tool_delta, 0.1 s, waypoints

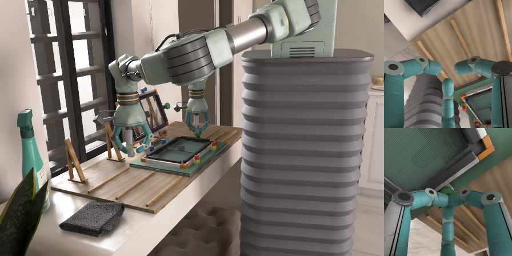R 9 444 1432, -1 100 0, 8 0 100, 0, tips 0 -7 131, 5 4 132, -7 4 132. L -182 360 974, 0 100 0, -90 0 44, 22, tips 0 19 133, 16 -10 133, -17 -10 133. Base. Camera 504, -1 28 96, 100 3 0

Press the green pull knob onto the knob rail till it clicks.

R499500509500499499503t500513491i481488484m520489484 L500502501501501499501t500501499i500500500m499501500 B500500501
